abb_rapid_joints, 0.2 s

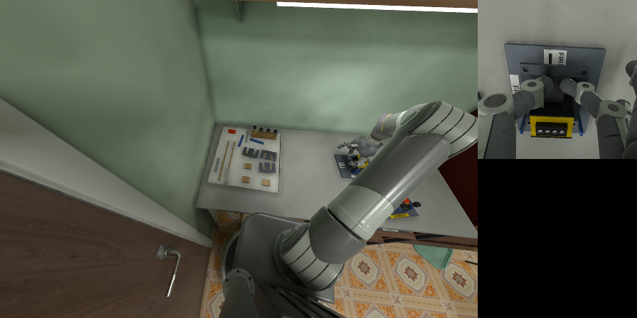R joints 34 52 6 79 -22 57 -54, 619 -332 68, 0 0 -100, 98 21 0, 9, tips 0 -18 176, 30 95 176, 0 14 178, -30 98 175. Torso joints 830. Base. Camera 7 173 835, 52 13 -85, 24 -97 0
MoveAbsJ [34.3,52.1,5.7,79.2,-21.5,57.4,-54.0], vmax, fine, tool0;
g_MoveTo 8.5;
Set_thumb [0.0,-18.1,176.1];
Set_index [30.3,95.3,175.8];
Set_middle [0.0,13.8,178.0];
Set_ring [-30.3,97.8,175.4];
Set_torso [830.5];
Set_base [0.0,0.0,0.0];

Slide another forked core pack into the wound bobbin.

MoveAbsJ [34.6,52.6,5.7,78.1,-21.7,58.1,-54.7], vmax, fine, tool0;
g_MoveTo 0.0;
Set_thumb [0.0,-7.4,171.8];
Set_index [30.3,95.4,175.8];
Set_middle [0.0,-1.6,171.1];
Set_ring [-30.3,97.5,175.6];
Set_base [0.1,0.0,0.0];
